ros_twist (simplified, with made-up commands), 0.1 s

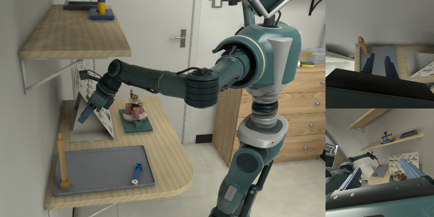R 354 -270 572, 27 96 -7, 95 -28 -12, 110. L 423 577 241, 50 33 -80, 54 -84 -1, 29. Base. Camera -305 1224 729, 49 -76 -43, -83 -56 4

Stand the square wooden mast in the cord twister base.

right_twist: {linear: {x: 0.000, y: 0.000, z: 0.000}, angular: {x: 0.00, y: 0.00, z: 0.00}}
right_gripper: {position: 0.110}
left_twist: {linear: {x: -0.008, y: 0.196, z: -0.014}, angular: {x: -0.02, y: 0.00, z: 0.62}}
left_gripper: {position: 0.029}
cmd_vel: {linear: {x: 0.000, y: 0.000}, angular: {z: 0.00}}
